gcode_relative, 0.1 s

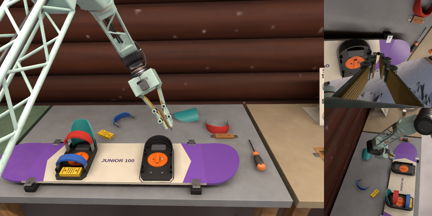R 735 -342 149, -41 -47 -78, 10 -88 47, 9. Camera -93 -367 717, 86 5 -51, 4 -100 -3

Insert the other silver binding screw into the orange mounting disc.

G91 G1 X-10.1 Y6.3 Z0.8 A0.1 B-4.9 C-4.9 S0.4
